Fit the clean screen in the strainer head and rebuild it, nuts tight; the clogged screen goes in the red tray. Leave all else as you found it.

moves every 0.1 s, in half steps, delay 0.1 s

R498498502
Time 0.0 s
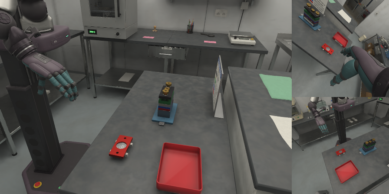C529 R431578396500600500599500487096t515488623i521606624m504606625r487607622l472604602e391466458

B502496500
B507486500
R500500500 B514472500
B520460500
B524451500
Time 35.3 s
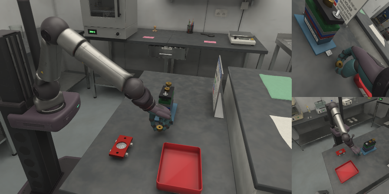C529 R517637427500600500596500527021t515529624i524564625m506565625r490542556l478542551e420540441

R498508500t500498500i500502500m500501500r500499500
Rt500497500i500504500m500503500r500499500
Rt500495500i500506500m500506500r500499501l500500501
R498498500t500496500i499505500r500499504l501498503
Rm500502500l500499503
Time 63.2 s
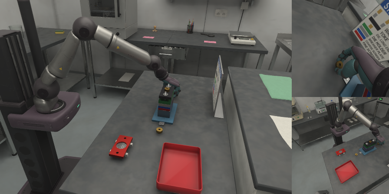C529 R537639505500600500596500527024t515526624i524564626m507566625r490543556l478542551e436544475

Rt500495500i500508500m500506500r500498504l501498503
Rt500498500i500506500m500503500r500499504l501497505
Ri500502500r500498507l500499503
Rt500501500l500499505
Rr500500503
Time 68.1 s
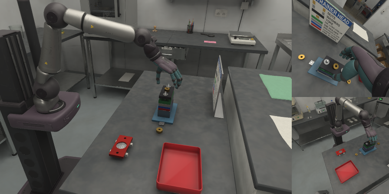C529 R527603466503599514597500476070t515505625i521590625m504590625r488591622l472591609e412531468

R496566496t500503500i500498500
R496564498t501515499i500490500m500493500
R496554498t500493500i500502500m500498500
R498540498t500492500
R498524498t499489499m500502500
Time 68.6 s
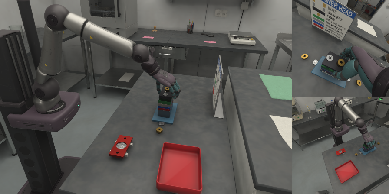C529 R527614465505597524597500477056t515513625i521583626m504586625r488588622l472590609e415532465

Rt500496499
Rt500500499
Rt500503500i500499500m500499500r500497500l500497500
Rt501515500i500492500m500495500
Rt500506501i500498500m500499500
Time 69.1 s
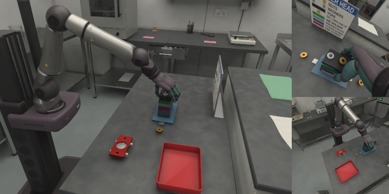C529 R527617465506597524597500477067t515505624i521588625m504588625r488587622l472589609e416532464

Rt500499500i500499500m500499500
Rt500498500i501500500m500498500r500498500l500499500
Rt500499500i500499500m500498500
Rt500502500m500499500r500497500l500497500
Rt501514499i499493500m500497500
Rt500506500i500497500m500498500
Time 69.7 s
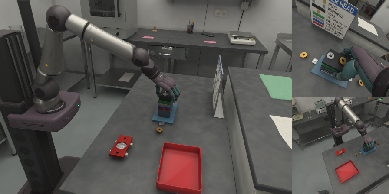C529 R527617465506597524597500477057t515511624i521583626m504584625r488583622l472584609e416532464

Rt500499500i500499500
Rt500502500i500498500r499494500l500494500
Rt501515498i500492499m500496499
Rt502528495i500487498m500493499
Rt502533492i500484497m500492498r501496499l501498500
Rt503539489i499481497m500491498r501494499l501497500
Rt503539488i499480496
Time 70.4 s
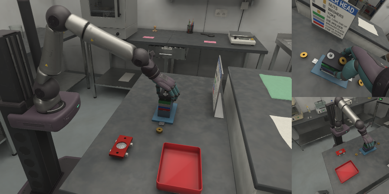C529 R527618465505597524597500477050t515515624i521580625m504580625r488579622l472579609e416532464

Rt503539488m500491498
Rt503539488
Rl500498500
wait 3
R498480498
R498462498
R500442498
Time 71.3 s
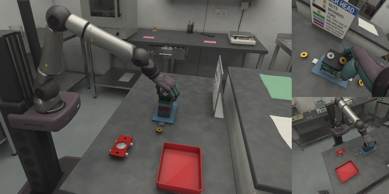C529 R527617465505597524597501477050t516515624i520580625m504580625r488579622l472579609e415532464

R500428500
R498418498
R498416498
R498418498
R496424502
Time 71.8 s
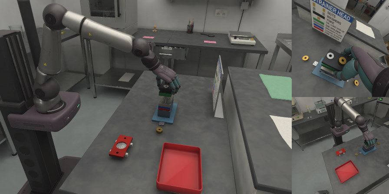C529 R527606465505597524597500477050t516515625i520580625m504580625r487579622l472579609e412531466

R490434517
R478448534
R463464561
R453478580
R446488595
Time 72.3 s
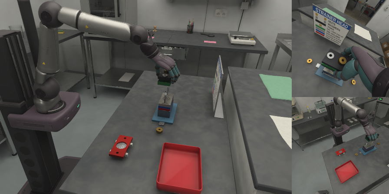C529 R524595472506597524597500477050t516515624i520580625m504580625r487579622l472578609e405528469

R443492601
R441492602t501539488m501490498
R441496600
R444510597
R448530589502500500500
